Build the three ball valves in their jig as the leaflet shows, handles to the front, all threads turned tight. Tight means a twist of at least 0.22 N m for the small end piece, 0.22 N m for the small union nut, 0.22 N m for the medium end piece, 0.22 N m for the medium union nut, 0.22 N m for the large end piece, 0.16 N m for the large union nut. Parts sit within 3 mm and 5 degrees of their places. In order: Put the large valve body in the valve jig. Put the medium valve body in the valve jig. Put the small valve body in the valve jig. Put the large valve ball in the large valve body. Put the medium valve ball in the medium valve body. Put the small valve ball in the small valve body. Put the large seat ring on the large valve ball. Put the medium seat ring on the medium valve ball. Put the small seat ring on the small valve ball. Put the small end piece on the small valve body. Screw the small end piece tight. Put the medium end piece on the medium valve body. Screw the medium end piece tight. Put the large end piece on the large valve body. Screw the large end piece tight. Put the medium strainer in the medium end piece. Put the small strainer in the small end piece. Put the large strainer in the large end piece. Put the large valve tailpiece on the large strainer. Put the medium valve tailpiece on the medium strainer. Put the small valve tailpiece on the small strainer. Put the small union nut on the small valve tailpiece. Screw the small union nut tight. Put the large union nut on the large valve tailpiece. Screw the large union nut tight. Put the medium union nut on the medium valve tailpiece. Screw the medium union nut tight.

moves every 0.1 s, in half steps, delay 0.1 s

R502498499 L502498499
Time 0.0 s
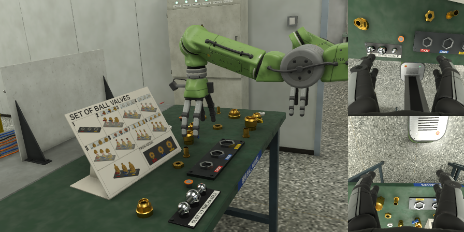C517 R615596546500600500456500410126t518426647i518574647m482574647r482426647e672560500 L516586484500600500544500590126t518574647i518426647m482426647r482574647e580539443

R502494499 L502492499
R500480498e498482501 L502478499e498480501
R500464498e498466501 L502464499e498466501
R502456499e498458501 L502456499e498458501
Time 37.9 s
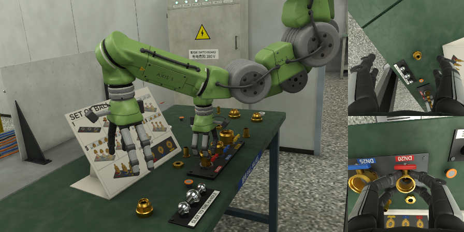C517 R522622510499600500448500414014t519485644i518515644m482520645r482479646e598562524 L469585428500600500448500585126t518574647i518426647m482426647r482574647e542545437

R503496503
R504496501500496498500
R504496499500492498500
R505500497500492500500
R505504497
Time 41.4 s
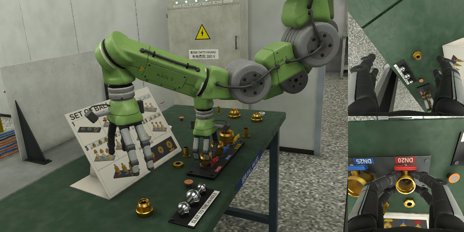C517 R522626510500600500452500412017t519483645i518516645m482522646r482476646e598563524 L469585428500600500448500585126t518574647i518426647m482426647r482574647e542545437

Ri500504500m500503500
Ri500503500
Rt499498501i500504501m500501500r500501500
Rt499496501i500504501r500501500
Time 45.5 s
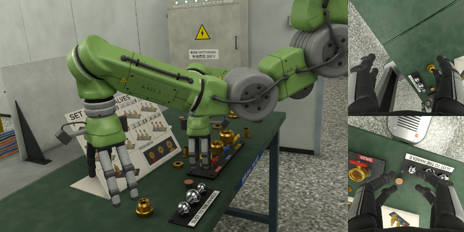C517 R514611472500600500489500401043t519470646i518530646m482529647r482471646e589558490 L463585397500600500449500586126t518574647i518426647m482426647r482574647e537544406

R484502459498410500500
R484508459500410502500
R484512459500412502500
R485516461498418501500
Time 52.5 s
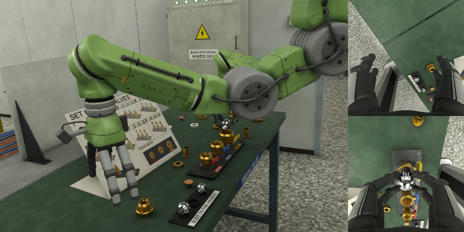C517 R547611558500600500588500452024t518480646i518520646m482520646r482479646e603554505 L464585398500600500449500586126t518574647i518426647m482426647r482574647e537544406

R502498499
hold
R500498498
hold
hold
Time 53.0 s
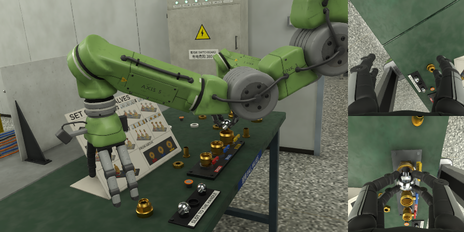C517 R547611558500600500588500452024t518480646i518520646m482520646r482479646e603554505 L464585398500600500449500586126t518574647i518426647m482426647r482574647e537544406

hold
R502502500
R504506501
R504510501
R502512500
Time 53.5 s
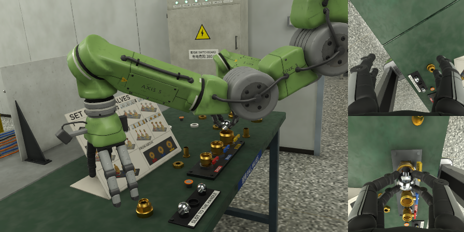C517 R547612558500600500588500452024t518480646i518520646m482520646r482479646e603554505 L464585398500600500449500586126t518574647i518426647m482426647r482574647e537544406

R500510500
R500508498
R502506499
R502504499
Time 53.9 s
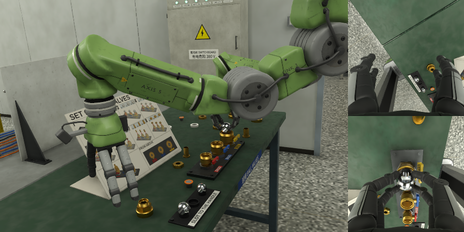C517 R547615558500600500588500452024t518480646i518520646m482520646r482479646e603555505 L464585398500600500449500586126t518574647i518426647m482426647r482574647e537544406

hold
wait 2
R504500501t500506498m499490496r499510497
hold
R502500500
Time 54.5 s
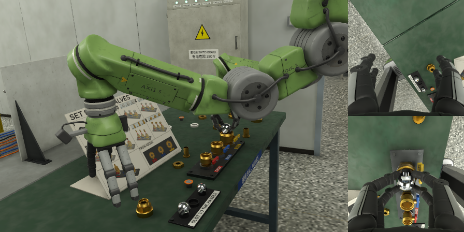C517 R547616558500600500588500452024t518480646i518520646m482520646r482479646e603555505 L464585398500600500449500586126t518574647i518426647m482426647r482574647e537544406

R502500500
R502500499
R502500499
hold
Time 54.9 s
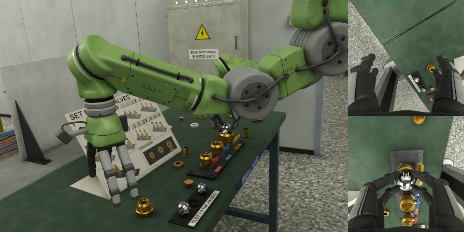C517 R547616558500600500588500452024t519480646i518520646m482520645r482479646e603555505 L464585398500600500449500586126t518574647i518426647m482426647r482574647e537544406

hold
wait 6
R500498500
hold
hold
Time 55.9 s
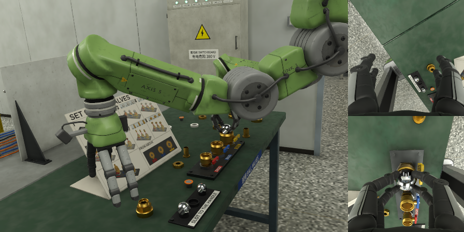C517 R547616558500600500588500452024t519480646i518520646m482520645r482479646e603555505 L464585398500600500449500586126t518574647i518426647m482426647r482574647e537544406

hold
R502500499t500503499i500496499m500495499r500505499
Rt500501500i500499500m500499500r500501500
Rt500499500i500501500m500501500r500499500
R502496500t500498500i500502500m500501500r500499500
Rt500498500i500502500m500502500r500498500
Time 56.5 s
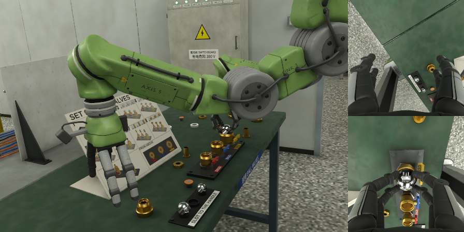C517 R547617558500600500588500452026t519479646i518521646m482521646r482478647e603555505 L464585398500600500449500586126t518574647i518426647m482426647r482574647e537544406

Rt500496500i500505500m500504500r500496500
Rt500490500i500510500m500511500r500490500
Rt500485501i500516501m500516501r500485500
Rt500481501i500519501m500519501r500481500
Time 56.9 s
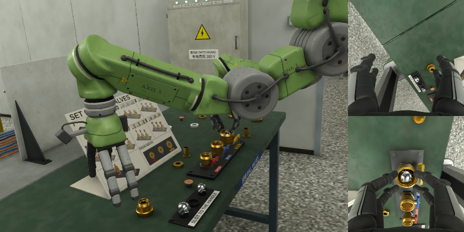C517 R547616558500600500588500452035t519474646i518525646m482525646r482474647e603555505 L464585398500600500449500586126t518574647i518426647m482426647r482574647e537544406

Rt500481500i500520500m500520500r500480500
Rt500482500i500520500m500520500r500480500
Rt500482500i500519500m500520500r500481500
Rt500481500i500519500m500519500r500481500
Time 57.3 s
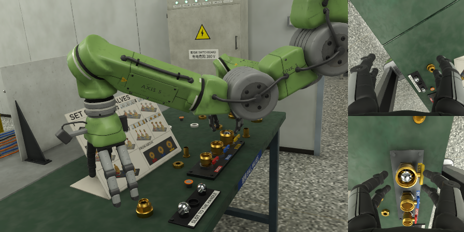C517 R547616558500600500588500452080t519451647i518548647m482548647r482452647e603555505 L464585398500600500449500586126t518574647i518426647m482426647r482574647e537544406

Rt500484500i500519499m500519499r500481499
Rt499487500i500511500m500511500r500489500
Ri500509500m500509500r500491500
Rt500496500i500504500r500496500
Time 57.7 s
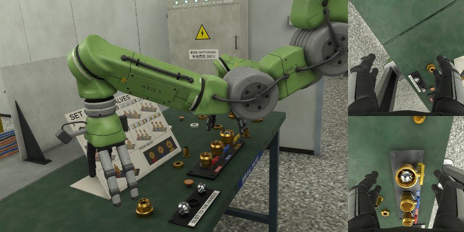C517 R547616558500600500588500452124t519430647i518570647m482570647r482430647e603555505 L464585398500600500449500586126t518574647i518426647m482426647r482574647e537544406

Rm500502500
hold
Rt500506500i500497500m500496500r500503500
Rt500511500i500491500m500491500r500509500
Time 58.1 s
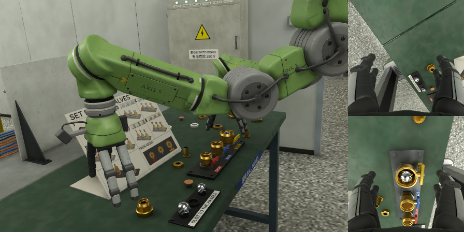C517 R547616558500600500588500452126t519426647i518574647m482574647r482426647e603555505 L464585398500600500449500586126t518574647i518426647m482426647r482574647e537544406

Rt500511500i500489500m500489500r500511500
Rt500509499i500489499m500490499r500511499
Rt500506499i500490499m500490499r500510499
Rt500505500i500489500m500490500r500511500
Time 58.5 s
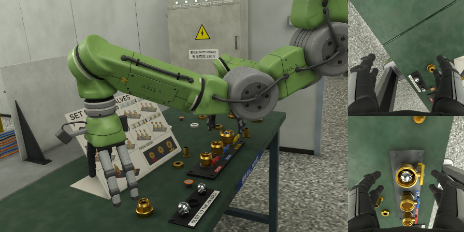C517 R547616558500600500588500452105t519440647i518561647m482561647r482439647e603555505 L464585398500600500449500586126t518574647i518426647m482426647r482574647e537544406

Rt500505500i500488500m500488500r500512500
Rt500506500i500488500m500488500r500513500
Rt500507500i500488500m500489500r500512500
Rt500508500i500488500m500488500r500512500
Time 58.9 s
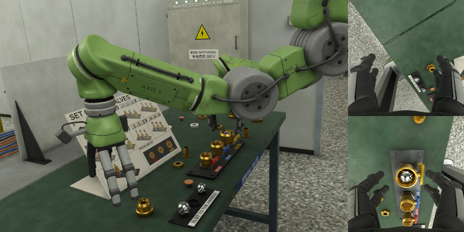C517 R547616558500600500588500452085t519446647i518548647m482548647r482453646e603555505 L464585398500600500449500586126t518574647i518426647m482426647r482574647e537544406

Rt500508500i500488500m500488500r500512500
Rt500508500i500488500m500488500r500512500
Rt500509500i500488500m500488500r500512500
Rt500509500i500489500m500489500r500510500
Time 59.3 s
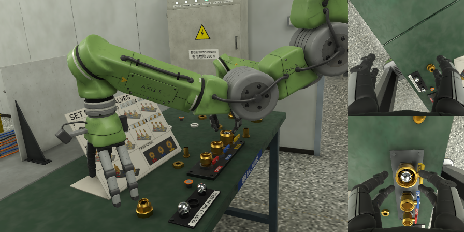C517 R547616558500600500588500452062t519456647i518534647m482535647r482466647e603555505 L464585398500600500449500586126t518574647i518426647m482426647r482574647e537544406

Rt500512500i500495500m500495500r500505500
Rt500512500i500496500m500495500r500504500
Ri500499500m500499500r500501500
Rt500502499i500492498m500492498r500508498
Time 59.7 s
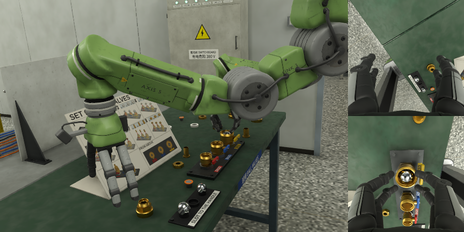C517 R547616558500600500588500452041t519470647i518526647m482527647r482474647e603555505 L464585398500600500449500586126t518574647i518426647m482426647r482574647e537544406

Rt500502500i500499500m500499500r500501500
Rt500502500i500498500m500498500r500502500
Rt500506499i500495499m500495499r500504499
Rt500503500i500502500m500501500r500498500
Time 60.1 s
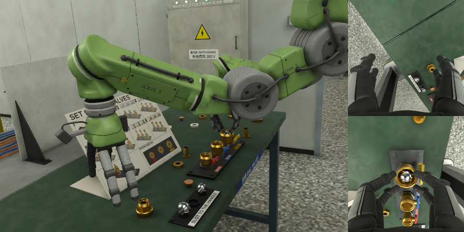C517 R547616558500600500588500452034t519473646i518523646m482524646r482477646e603555505 L464585398500600500449500586126t518574647i518426647m482426647r482574647e537544406

hold
R502498499m500504501r500496501
R502494499
R502486500
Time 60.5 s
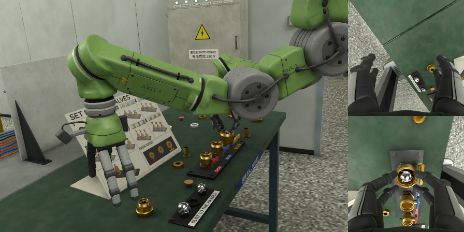C517 R547616558500600500588500452033t519475646i518524646m482524646r482475646e603555505 L464585398500600500449500586126t518574647i518426647m482426647r482574647e537544406

R500478494
R491472471
R477470443
R465476411
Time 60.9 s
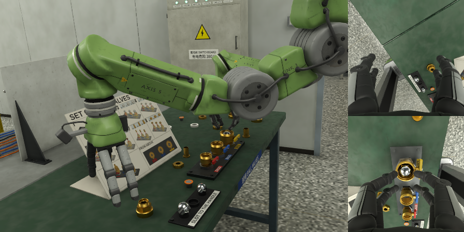C517 R545611554500600500588500452034t519475646i518525646m482525647r482475646e604554504 L464585398500600500449500586126t518574647i518426647m482426647r482574647e537544406

R458484388
R455492377
R451496374
R451500374
